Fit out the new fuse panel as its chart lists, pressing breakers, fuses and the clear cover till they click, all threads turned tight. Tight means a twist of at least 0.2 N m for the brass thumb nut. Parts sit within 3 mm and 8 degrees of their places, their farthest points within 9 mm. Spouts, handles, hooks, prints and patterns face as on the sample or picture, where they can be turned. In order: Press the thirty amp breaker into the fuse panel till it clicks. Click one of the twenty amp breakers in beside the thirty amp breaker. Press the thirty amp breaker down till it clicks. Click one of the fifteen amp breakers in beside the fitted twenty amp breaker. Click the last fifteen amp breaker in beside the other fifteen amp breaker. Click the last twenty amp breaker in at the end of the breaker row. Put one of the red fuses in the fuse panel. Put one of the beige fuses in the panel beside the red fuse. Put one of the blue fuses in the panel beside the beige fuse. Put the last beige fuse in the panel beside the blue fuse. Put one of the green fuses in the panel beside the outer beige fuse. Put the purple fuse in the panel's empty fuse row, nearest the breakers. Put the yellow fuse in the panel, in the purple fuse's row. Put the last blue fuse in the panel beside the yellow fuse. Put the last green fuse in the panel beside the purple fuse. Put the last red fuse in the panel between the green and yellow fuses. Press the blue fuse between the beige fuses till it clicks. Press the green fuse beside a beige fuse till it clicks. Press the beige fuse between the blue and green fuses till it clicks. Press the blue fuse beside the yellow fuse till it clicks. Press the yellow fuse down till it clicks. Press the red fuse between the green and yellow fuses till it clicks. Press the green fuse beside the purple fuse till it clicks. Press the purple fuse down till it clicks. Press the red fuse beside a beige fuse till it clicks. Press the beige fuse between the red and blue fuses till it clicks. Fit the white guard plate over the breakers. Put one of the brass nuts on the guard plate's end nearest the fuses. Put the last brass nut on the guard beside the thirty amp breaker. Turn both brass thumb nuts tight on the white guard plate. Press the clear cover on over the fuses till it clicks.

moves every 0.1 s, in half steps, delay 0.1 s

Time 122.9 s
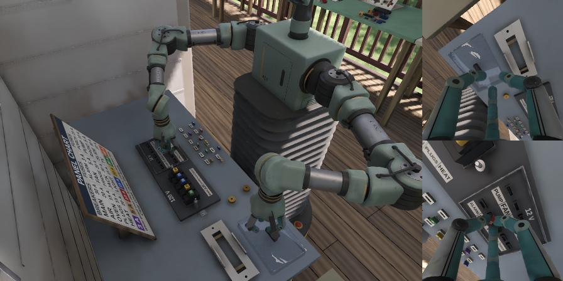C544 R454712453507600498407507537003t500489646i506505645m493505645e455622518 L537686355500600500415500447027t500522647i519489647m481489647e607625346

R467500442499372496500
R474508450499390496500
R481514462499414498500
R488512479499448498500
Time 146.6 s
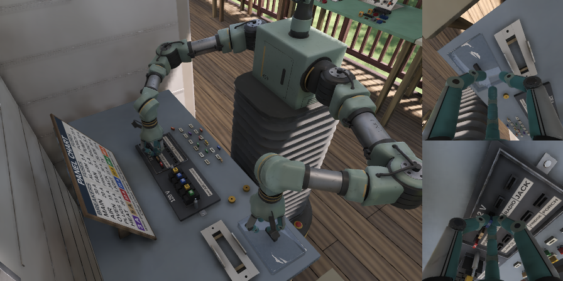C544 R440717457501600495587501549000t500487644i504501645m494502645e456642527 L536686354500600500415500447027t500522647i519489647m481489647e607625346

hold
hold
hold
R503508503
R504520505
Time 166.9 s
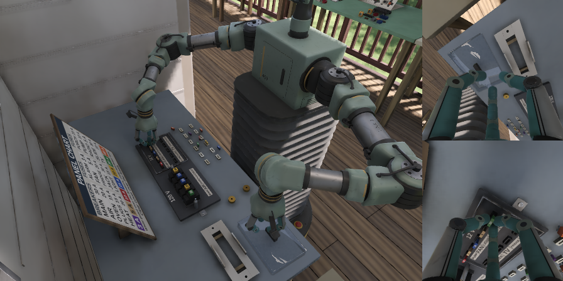C544 R430717472493600495584509553008t500485646i508506643m490507644e455639540 L537686355500600500415500447027t500522647i519489647m481489647e607625346

R503490501t500498501i505502502m497501502
R503478503i506502503m496502502
R514466508503500497500t500498501i505502502m496501502
R534462517508498488500m497501501
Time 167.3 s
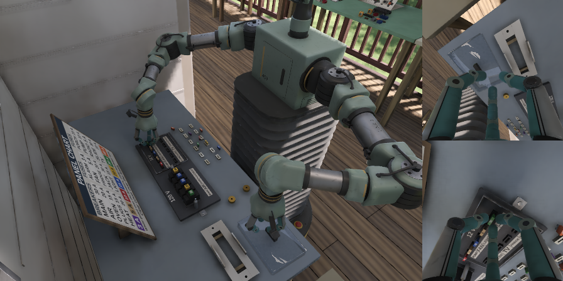C544 R430715472493600495584509553016t500483646i513508645m487508645e455638540 L537686355500600500415500447027t500522647i519489647m481489647e607625346

R566466533511494485500i502501501
R602476549510488488500
R629488562505484492500
R645494571503484497500m499500500
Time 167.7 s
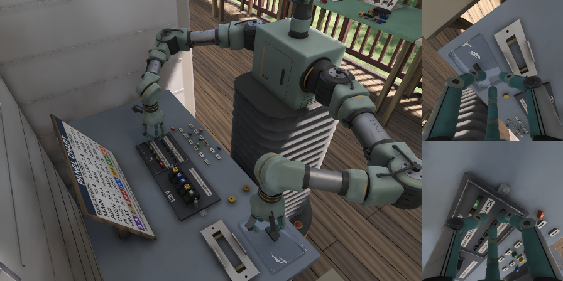C544 R441711477499600500583501556020t500482647i515509646m485509646e455634543 L537686354500600500415500447027t500522647i519489647m481489647e607625346

R648498574501484497500
R647502572499484498500
R628514560499486498500
R597532547499488498500
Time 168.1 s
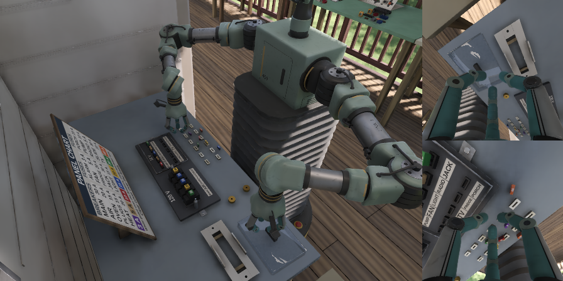C544 R465711488500600500577500564020t500482647i515509647m484509646e457635555 L537686355500600500415500447027t500522647i519489647m481489647e607625346

R562536528
R532526516
hold
hold
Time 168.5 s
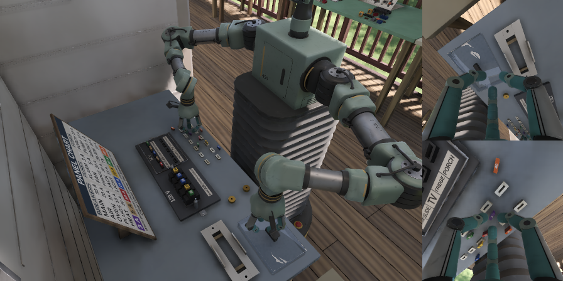C544 R475716492500600500574500567020t500482647i515509647m484509646e458639558 L537686355500600500415500447027t500522647i519489647m481489647e607625346

hold
hold
R501506502
R501516502
R501524502
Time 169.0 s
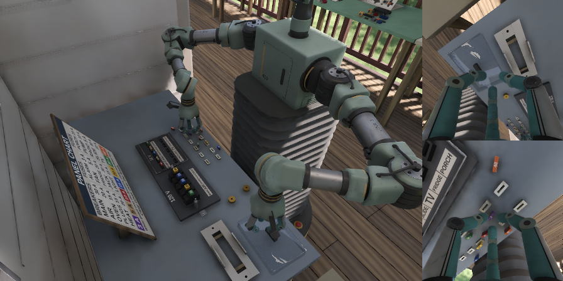C544 R475717492500600500574500567020t500482647i515509647m484509646e459639559 L537686355500600500415500447027t500522647i519489647m481489647e607625346

R501524502
R501516502
hold
hold
